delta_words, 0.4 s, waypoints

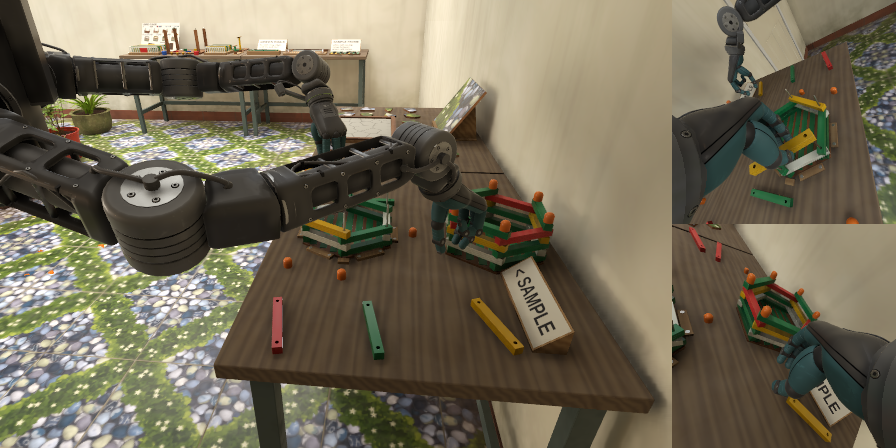R 201 385 632, 0 100 1, 86 0 51, 28, tips 15 25 125, 24 68 126, 6 68 125, -10 40 66. L -26 341 917, 0 100 0, -43 0 90, 11, tips 15 -35 124, 24 -60 126, 6 -60 125, -10 -43 56. Base. Camera 1280, 0 48 88, 100 1 0

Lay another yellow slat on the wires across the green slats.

R right 51 down 24 near 67 tipnear 1 cw 14t500500500i500500500m500500500r500500500 L right 3 down 5 near 13 cw 1 close 11t502482494i499509497m500509496r500500500 B500500500
